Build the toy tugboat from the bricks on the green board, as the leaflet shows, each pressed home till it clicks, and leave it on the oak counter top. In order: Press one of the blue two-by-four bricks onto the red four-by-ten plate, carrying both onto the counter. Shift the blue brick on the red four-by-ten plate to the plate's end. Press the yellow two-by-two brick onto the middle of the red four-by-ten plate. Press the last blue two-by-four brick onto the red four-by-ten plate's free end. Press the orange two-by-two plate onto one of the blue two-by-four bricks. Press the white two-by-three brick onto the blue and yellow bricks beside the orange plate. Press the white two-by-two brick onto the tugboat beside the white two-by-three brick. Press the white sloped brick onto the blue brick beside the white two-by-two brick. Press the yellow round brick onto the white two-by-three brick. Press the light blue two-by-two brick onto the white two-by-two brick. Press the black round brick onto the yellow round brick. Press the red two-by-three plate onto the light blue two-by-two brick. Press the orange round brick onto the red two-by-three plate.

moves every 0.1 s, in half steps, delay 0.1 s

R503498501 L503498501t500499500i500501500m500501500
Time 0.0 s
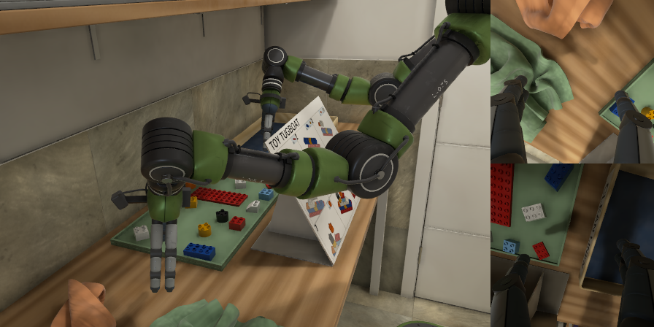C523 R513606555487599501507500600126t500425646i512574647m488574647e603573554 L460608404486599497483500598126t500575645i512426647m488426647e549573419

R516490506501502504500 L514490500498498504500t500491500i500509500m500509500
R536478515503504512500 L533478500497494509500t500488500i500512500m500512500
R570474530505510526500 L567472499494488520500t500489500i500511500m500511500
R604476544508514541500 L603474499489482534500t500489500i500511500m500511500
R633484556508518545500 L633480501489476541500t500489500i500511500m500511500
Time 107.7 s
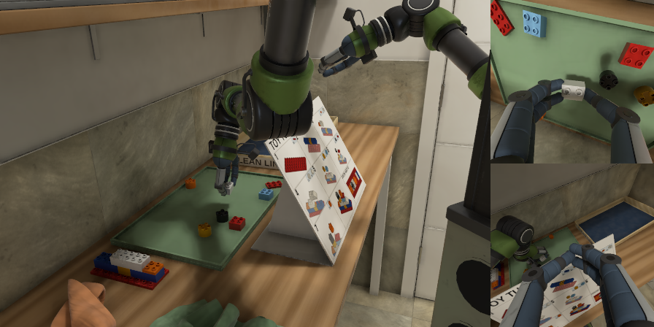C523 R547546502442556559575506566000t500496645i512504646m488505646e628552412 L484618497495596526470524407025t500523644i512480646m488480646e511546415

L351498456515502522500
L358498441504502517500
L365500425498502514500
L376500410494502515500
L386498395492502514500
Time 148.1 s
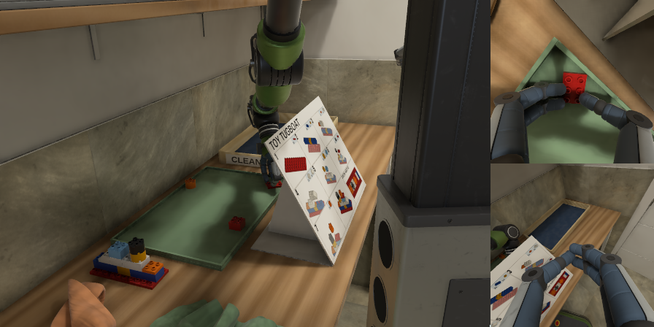C523 R599546517475556579596506526000t500496645i512504646m488505646e632552399 L515634531500600500522500403015t500517629i512484630m488484630e517536473

L474478501502482500500
L446474503506462500500m500504499
L408472501510434497500t500495498i500505498
L377468491512414495500t500494497
L356468474514402493500m500505498
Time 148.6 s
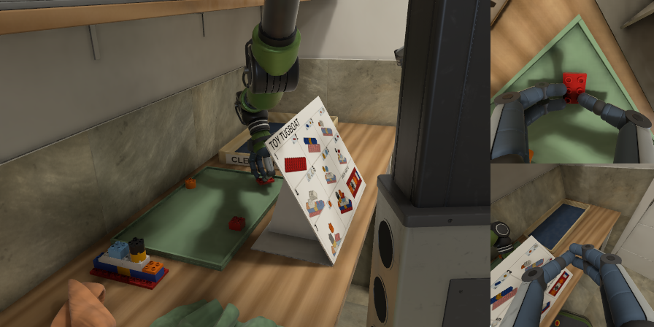C523 R600546517475556579596506526000t500496645i512504646m488505646e632552399 L509631532500600502538502408014t500516629i512484631m488485630e513539469

L349470454514400493500
L352476432512402491500t500492496i500506497
L361478416508408492500
L370482401506414492500t500491495i500507497m500506497
L380486391504418492500
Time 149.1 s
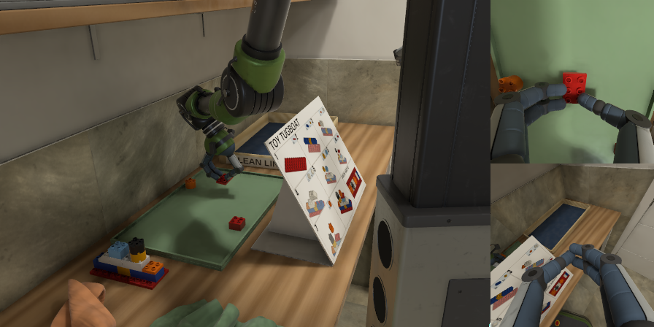C523 R599546517475556579596506526000t500496645i512504646m488505646e632552399 L477625522501599511590504457014t500516629i512484631m488485630e503545452

L389488380502422492500t500490494i500508496m500507496
L397488372500426492500
L404488365500430494500
L412488361498432494500t500489493i500509495m500509496
L418486356496432494500
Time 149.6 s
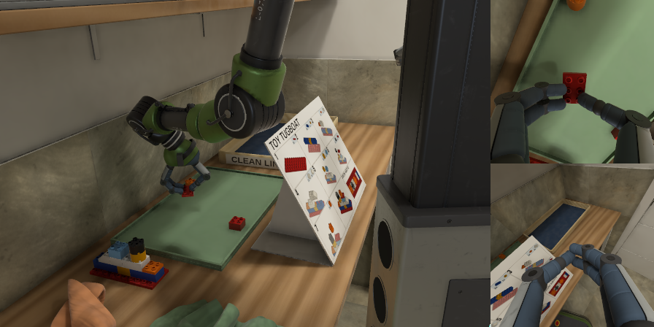C523 R599546517475556579596506526000t500496645i512504646m488505646e632552399 L455623498501599513600498509014t500516629i512484631m488485630e501550436

L424484356494432494500t500488492i500510495
L429482352494432494500
L435480349492430494500t500487492i500511495m500510495
L439478347490428495500
L443474347490426497500
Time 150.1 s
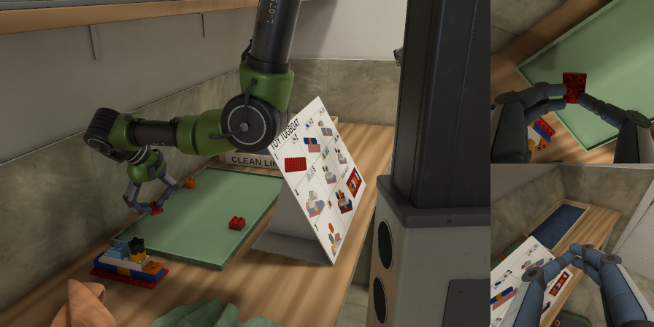C523 R599546517475556579596506526000t500496645i512504646m488505646e632552399 L441620472500600510587495549014t500516629i512484631m488485630e504552425

L447470351488424497500
L454468356488426497500
L465470376488434497500
L474476401490446499500
L485484439494466500500
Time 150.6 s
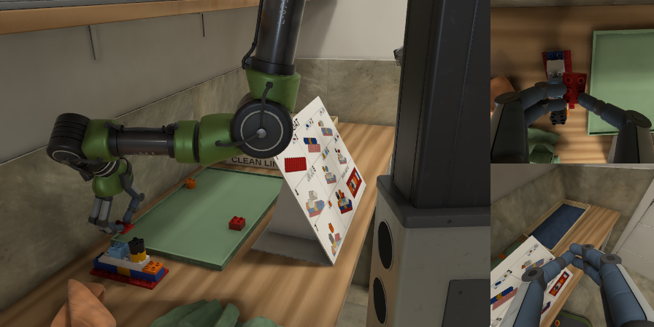C523 R599546517475556579596506526000t500496645i512504646m488505646e632552399 L430615443500600503552497586014t500516629i512484631m488485630e507553419

L494490468
hold
L502498496498498500500
hold
hold
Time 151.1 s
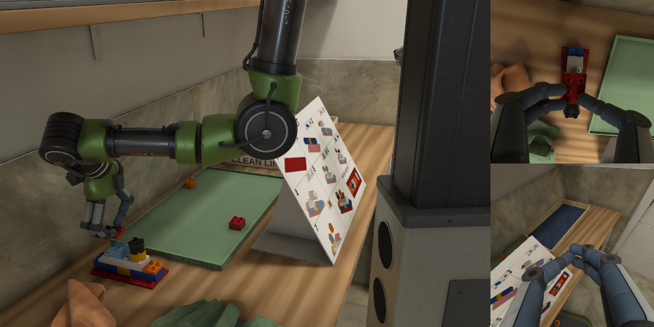C523 R599546517475556579596506526000t500496645i512504646m488505646e632552399 L428613435500600500538500593014t500516629i512484631m488485630e508553418

hold
L502518500502504502500
L504534500506508504500
L504540500
L504530500504506502500
L502520498
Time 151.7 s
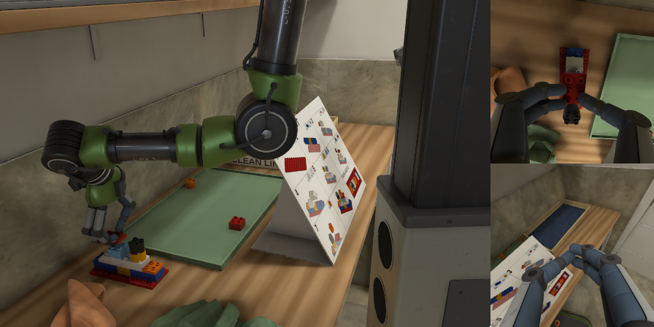C523 R599546517475556579596506526000t500496645i512504646m488505646e632552399 L428617435499600502540499591014t500516629i512484631m488485630e508553418

L502516498
L500520498
L500528500
L502532500
L502530500
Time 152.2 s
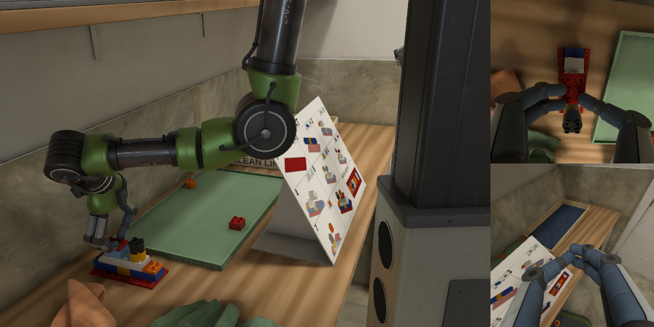C523 R599546517475556579596506526000t500496645i512504646m488505646e632552399 L428621435499600502542498591014t500516629i512484631m488485630e507553418

L502530500
L502526500
L502516500
L502504500
L502502500
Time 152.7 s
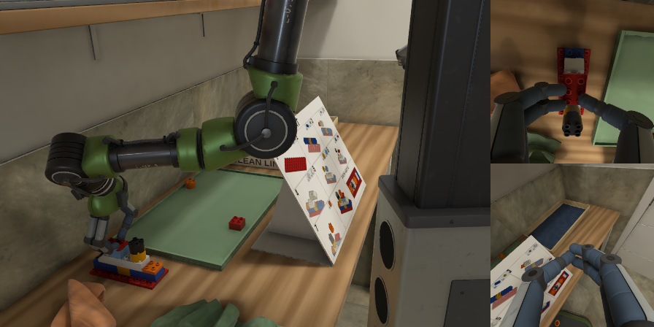C523 R600546516475556579596507526000t500496645i512504646m488505646e632552399 L428621435498600503542498591015t500516627i512484630m488485629e506553418

hold
hold
hold
L502500500t500490495i500508496m500508497
Lt500496498i500503499m500503499
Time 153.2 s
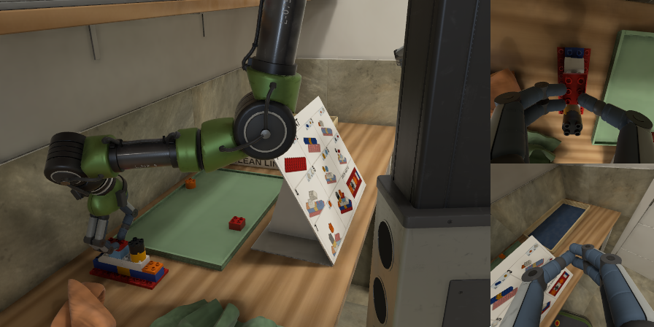C523 R599546517475556579596506526000t500496645i512504646m488505646e632553399 L428621435499600502542498591014t500516628i512484631m488485629e507553418

L502498500t500501500i500499500m500499500
L502494500t500502500i500498500m500498500
L502476500t500504500i500496500m500496500
L502456498t500506500i500493500m500494500
L502442498t500506501m500494501
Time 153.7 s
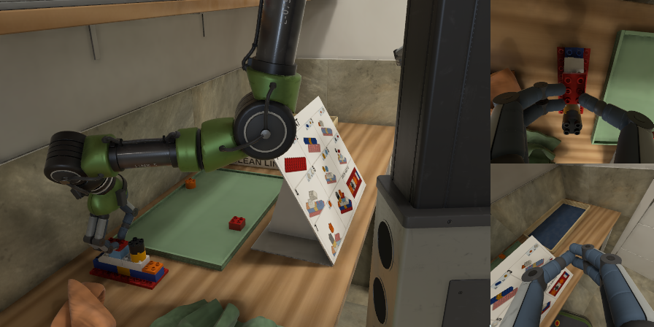C523 R599546517475556579596506526000t500496645i512504646m488505646e632552399 L428620435499600502542498591018t500518628i512482631m488483629e507553418

L502442498
L502458498t500503501
hold
Lm500499500
hold
